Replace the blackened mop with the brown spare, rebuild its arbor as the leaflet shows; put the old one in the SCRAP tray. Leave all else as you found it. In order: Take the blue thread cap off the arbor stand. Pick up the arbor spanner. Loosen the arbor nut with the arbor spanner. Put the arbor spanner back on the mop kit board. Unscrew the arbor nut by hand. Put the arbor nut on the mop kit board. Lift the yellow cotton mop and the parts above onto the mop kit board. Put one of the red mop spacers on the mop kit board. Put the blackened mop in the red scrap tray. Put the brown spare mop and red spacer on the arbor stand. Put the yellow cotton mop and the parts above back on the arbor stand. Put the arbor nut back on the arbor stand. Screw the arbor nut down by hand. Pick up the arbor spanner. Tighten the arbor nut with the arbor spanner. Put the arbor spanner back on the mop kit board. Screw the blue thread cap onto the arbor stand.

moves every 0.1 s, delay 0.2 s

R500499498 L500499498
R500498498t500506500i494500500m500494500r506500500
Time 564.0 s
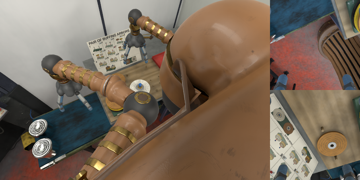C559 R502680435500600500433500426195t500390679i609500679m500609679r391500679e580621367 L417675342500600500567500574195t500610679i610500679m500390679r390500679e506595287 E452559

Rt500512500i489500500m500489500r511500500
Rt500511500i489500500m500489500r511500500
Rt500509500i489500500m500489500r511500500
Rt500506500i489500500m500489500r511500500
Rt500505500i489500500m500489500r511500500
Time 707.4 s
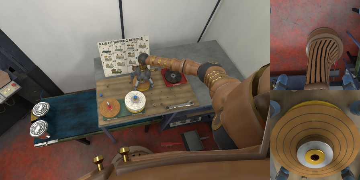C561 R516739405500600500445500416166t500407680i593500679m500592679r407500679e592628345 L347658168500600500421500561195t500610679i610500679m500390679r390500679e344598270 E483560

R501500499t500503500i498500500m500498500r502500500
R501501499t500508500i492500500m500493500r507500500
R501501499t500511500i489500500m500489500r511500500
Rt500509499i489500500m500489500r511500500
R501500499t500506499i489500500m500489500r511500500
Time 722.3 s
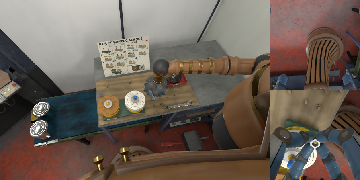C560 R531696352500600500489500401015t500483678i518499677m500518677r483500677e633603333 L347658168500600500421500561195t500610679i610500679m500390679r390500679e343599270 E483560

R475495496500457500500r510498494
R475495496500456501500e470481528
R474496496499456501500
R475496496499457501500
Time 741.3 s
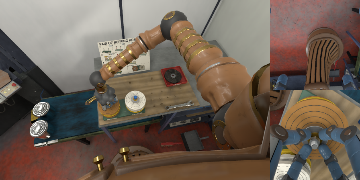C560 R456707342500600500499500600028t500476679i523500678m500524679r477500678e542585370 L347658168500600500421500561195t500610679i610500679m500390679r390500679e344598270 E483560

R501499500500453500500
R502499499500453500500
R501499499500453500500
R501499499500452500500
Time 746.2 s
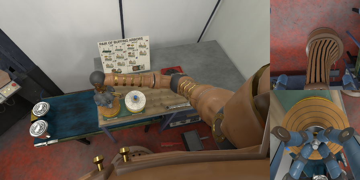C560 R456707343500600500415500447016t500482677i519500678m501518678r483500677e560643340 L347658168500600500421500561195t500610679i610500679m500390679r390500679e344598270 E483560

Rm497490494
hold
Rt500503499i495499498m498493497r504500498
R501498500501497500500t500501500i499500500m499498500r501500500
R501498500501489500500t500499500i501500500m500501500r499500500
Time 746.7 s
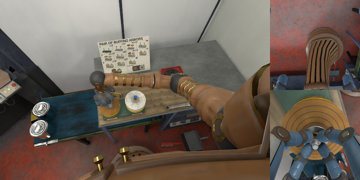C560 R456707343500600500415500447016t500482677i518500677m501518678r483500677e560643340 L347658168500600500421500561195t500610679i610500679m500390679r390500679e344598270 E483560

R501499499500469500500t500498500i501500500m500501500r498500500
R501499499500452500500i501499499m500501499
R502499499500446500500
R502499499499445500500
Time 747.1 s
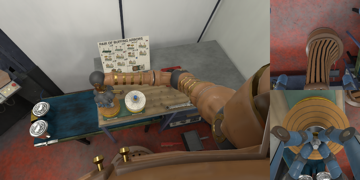C560 R456707343500600500436501423019t500481677i521501678m501519678r481500677e560640344 L347658168500600500421500561195t500610679i610500679m500390679r390500679e344598270 E483560

R502499498499446500500
R502499498499446500500
R502499499499447500500
R502499499499448501500
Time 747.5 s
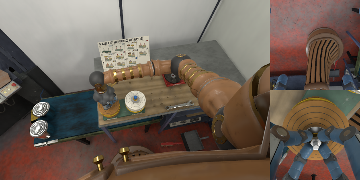C560 R456707342501600501512501401021t500480677i521500677m501521678r481500677e559626354 L347658168500600500421500561195t500610679i610500679m500390679r390500679e344598270 E483560

R502500499499449501500e493475513
R502500499500449500500
R502499499500449500500
R502499499499450500500
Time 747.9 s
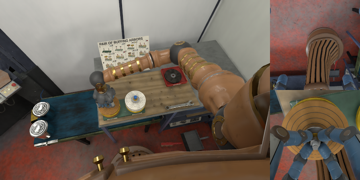C560 R456707342500600500580500439021t500480677i521500677m501521678r480500677e556613362 L347658168500600500421500561195t500610679i610500679m500390679r390500679e344598270 E483560

R502499499499450500500e490478508
R502499499500450500500r501501499
R502499499500450500500
R501499500499451500500
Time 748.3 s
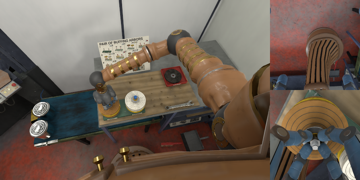C560 R456707342500600500599500513021t500480677i521500677m501520678r480500677e551602366 L347658168500600500421500561195t500610679i610500679m500390679r390500679e344599270 E483560

R501499499499452500500
R502499500499452501500
R502499499500452501500e490484503
R502499500500452500500
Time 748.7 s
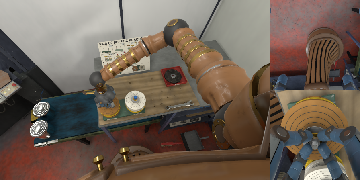C560 R456707342500600500563500578021t500480677i521500677m501520678r480500677e546592369 L347658168500600500421500561195t500610679i610500679m500390679r390500679e344599270 E483560

R501499499500452500500m500501500
R501499499500452500500r500500501
R502499499500452500500e490486501
R501499499499452500500
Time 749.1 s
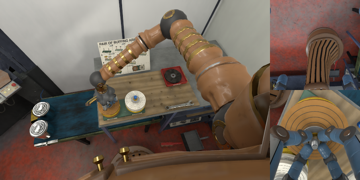C560 R456707342500600500494500600021t500479677i521500677m501520678r480500677e541583371 L347658168500600500421500561195t500610679i610500679m500390679r390500679e344598270 E483560

R501499500500452500500r500500499
R501499500500452500500
R502499499500452500500i501500500m500501500r499500500
R501499499500452500500
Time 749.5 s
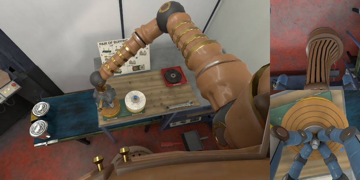C560 R456707342500600500428500569022t500479677i521500677m501521678r480500677e537576371 L347658168500600500421500561195t500610679i610500679m500390679r390500679e344598270 E483560

R502499499500461500500
R501499499500481500500t500498501i501500501m499501501r499500501
Ri501500501m499501501r498500501
R502500499500500500500i502500501m499502501
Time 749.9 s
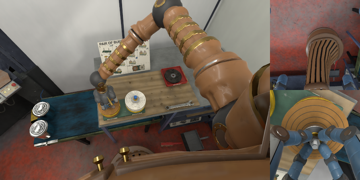C560 R456707342500600500401500514023t500480677i522500677m501522678r479500677e532570371 L347658168500600500421500561195t500610679i610500679m500390679r390500679e344598270 E483560

Rt500498501r498500501
Rt500504501i496500501m499495500r504500501
R501499499500502500500
R501499499500505500500t500505500i495500500r505500500
R502499500500509500500t500503499i496500498m500496498r504500498
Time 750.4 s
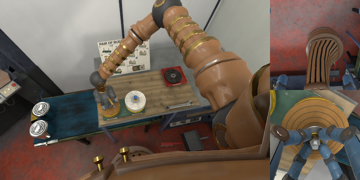C560 R456707342500600500401500513023t500479679i522500679m500522679r479500679e532570370 L347658168500600500421500561195t500610679i610500679m500390679r390500679e344598270 E483560

R502500499500518500500t500505497i493500495m500493496r508500495e504510500
R501500499500533500500t500504497i493500496m500494497r507499496
R501499499500544500500
R502499499500547500500t500505497i491501496m499492496r509499496
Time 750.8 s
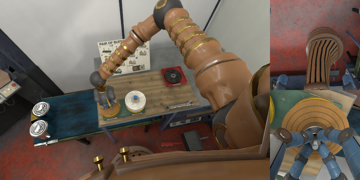C560 R456707342500600500406500535016t500483678i519499678m500518678r481501678e533572371 L347658168500600500421500561195t500610679i610500679m500390679r390500679e344598270 E483560

R501499499500548500500t500507496i489501494m499490494r511499494
R501499499501548500500
R501499499501547500500t500506497m499491495
R501499499500547501500i490501495r510500495e513518499
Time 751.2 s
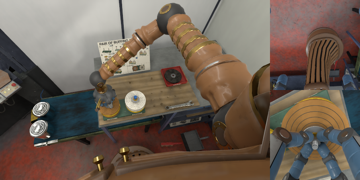C560 R456707342501600500454501589015t500483678i518499678m501517678r482500678e537578371 L347658168500600500421500561195t500610679i610500679m500390679r390500679e344598270 E483560

R502498499500548501500
R501498499500548500500
R501499499500548500500
R501499499501549500500e511522496
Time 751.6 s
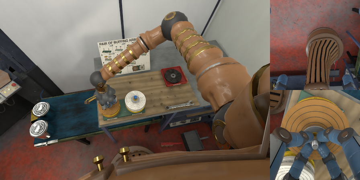C560 R456707342500600499534500594015t500482678i518500678m501517678r482500678e543587370 L347658168500600500421500561195t500610679i610500679m500390679r390500679e344598270 E483560

R501499499501550500500
R501499499500550500500
R501499500500550500500m498490495
R501499500500550500500
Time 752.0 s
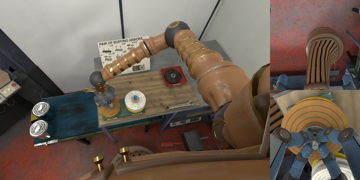C560 R456707342500600500585500553015t500483678i518500678m501517678r482501678e547594369 L347658168500600500421500561195t500610679i610500679m500390679r390500679e344598270 E483560

R501499499501549500500e509525491
R502499499501549500500
R502499499500550500500
R501499499500550500500
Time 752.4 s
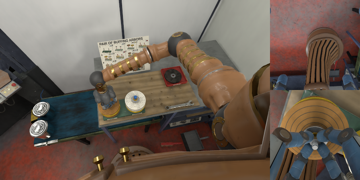C560 R456707342500600500598500479015t500483678i518500678m500517678r482501678e552604366 L347658168500600500421500561195t500610679i610500679m500390679r390500679e344598270 E483560

R501499499501550500500
R502499499501551500500
R502499499500551500500
R501499499500552500500e504531481
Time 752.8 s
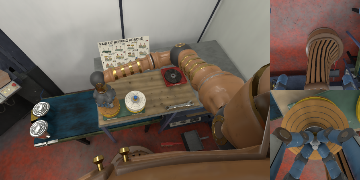C560 R456707342500600500555500417015t500483678i518500678m501517678r482501678e557615361 L347658168500600500421500561195t500610679i610500679m500390679r390500679e344598270 E483560

R501499499500552499500m497490494r511498494
R502499499500552499500
R501499499501552500500
R501499499501553500500
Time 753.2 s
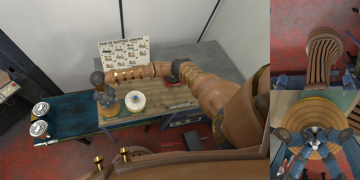C560 R456707342500600499479499402015t500483678i518500678m500517678r482501678e560628353 L347658168500600500421500561195t500610679i610500679m500390679r390500679e344598270 E483560

R502499499500551500500
R502499499500533499500
R501500499500512499500
hold
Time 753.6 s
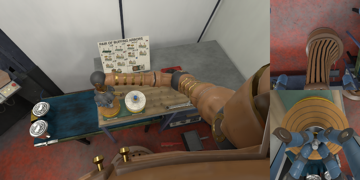C560 R456707342499600499417499444015t500483678i518500678m500517678r482500678e561641342 L347658168500600500421500561195t500610679i610500679m500390679r390500679e344598270 E483560

R502499499
Rt500505498i492500496m498492496r508500496
R502499499501498500500t500502499i497500498m499497498r503500498
R502499499500495500500t500499500i501500500m500501500r499500500
R501499499500477500500t500498500m500501500r499500500
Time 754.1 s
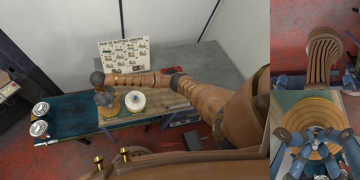C560 R456707342500600500415500448015t500483678i518500678m500517678r482500678e560642341 L347658168500600500421500561195t500610679i610500679m500390679r390500679e344598270 E483560

R501499500500457500500t500498500i502500500m500502500r498500500
R501500500500447500500t500497500i502499500m500502500r498500500
R502500500499446501500t500497500i503499500m500503500r498500500
R502499499499447501500r498500500e496472520
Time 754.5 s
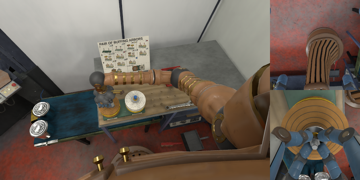C560 R456707342501600501438501421019t500481678i520501679m500519678r480500679e560637346 L347658168500600500421500561195t500610679i610500679m500390679r390500679e344598270 E483560

R502499499500448500500m501502499r498501500
R502499499500449500500i501500500m501501500
R501499499499449500500
R501499499499448500500r499500500
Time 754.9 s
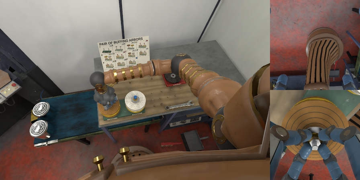C560 R456708342500600501516501401024t500478678i522500678m500522678r478500678e558623356 L347658168500600500421500561195t500610679i610500679m500390679r390500679e344599270 E483560

R502499500499449500500t500499500e491475513
R502499500499450501500
R501499499500450501500
R501499500500451500500
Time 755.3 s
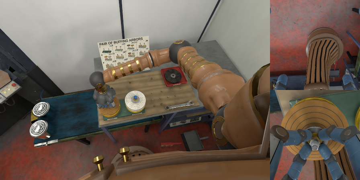C560 R456707342501600500581500442025t500478678i523500678m500523678r477500678e555611363 L347658168500600500421500561195t500610679i610500679m500390679r390500679e344599270 E483560

R502499500500451500500
R502499500499451500500e490480506
R502499499499451500500t500499501
R501499499500451500500m500501501r499500501
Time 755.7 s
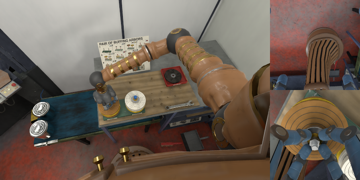C560 R456707342500600500599500515026t500477678i523500678m500523678r477500678e550599367 L347658168500600500421500561195t500610679i610500679m500390679r390500679e344598270 E483560

R501499500500451501500i501500501
R501499499499451500500
R502499499500451500500
R502500500500451500500e489484502
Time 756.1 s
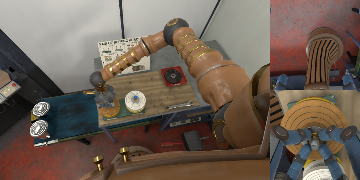C560 R456707342500600500562500579027t500477679i523500678m500523679r476500679e545590370 L347658168500600500421500561195t500610679i610500679m500390679r390500679e344599270 E483560

R502500500499451500500
R502500500500451500500
R501500499500452500500
R501500499500453500500i500499500
